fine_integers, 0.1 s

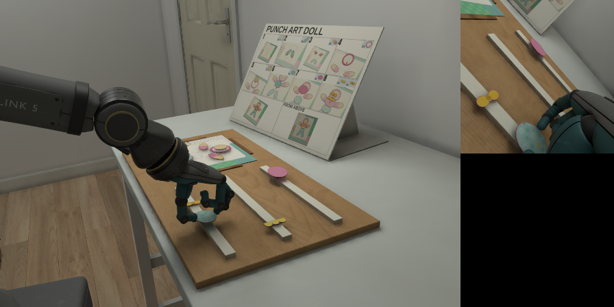R 398 57 807, 0 0 -100, 98 22 0, 17, tips 14 19 91, 14 59 91, 5 38 53. Camera 334 -497 1129, 18 91 -36, 97 -22 -7
39757,5667,80746,-19580,-24502,-20,1703,1375,1856,9086,1432,5865,9119,520,3772,5279

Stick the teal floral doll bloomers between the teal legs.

39783,5658,81433,-20010,-24160,-17,182,1436,2195,8919,1509,5349,8921,520,3774,5270
